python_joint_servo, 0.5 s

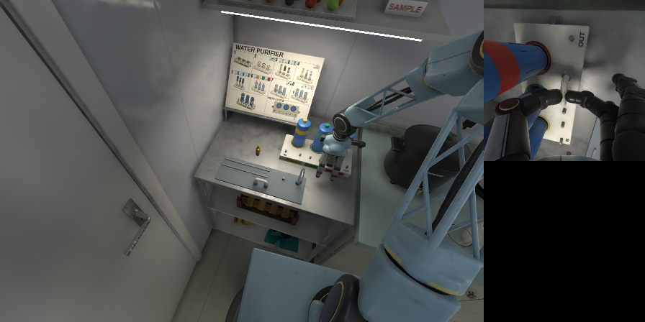R joints 19 40 24 116 -49 24 -133, 693 -4 879, 18 -5 -98, -98 5 -18, 3, tips 0 -15 157, 30 95 176, 0 11 160, -30 95 176. Torso joints 532. Base. Camera 11 222 1674, 57 15 -81, 25 -97 0
arm.servo_j([0.326, 0.698, 0.422, 2.022, -0.858, 0.413, -2.324])
arm.gripper.move(0.003)
arm.move_thumb(0.000, -0.015, 0.157)
arm.move_index(0.030, 0.095, 0.176)
arm.move_middle(0.000, 0.011, 0.160)
arm.move_ring(-0.030, 0.095, 0.176)
torso.move(0.532)
base.move(0.000, 0.000, 0.000)

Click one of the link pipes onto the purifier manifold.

arm.servo_j([0.334, 0.692, 0.433, 2.022, -0.850, 0.421, -2.335])
arm.gripper.move(0.000)
arm.move_thumb(0.000, -0.013, 0.157)
arm.move_middle(0.000, 0.006, 0.159)
arm.move_ring(-0.030, 0.096, 0.176)
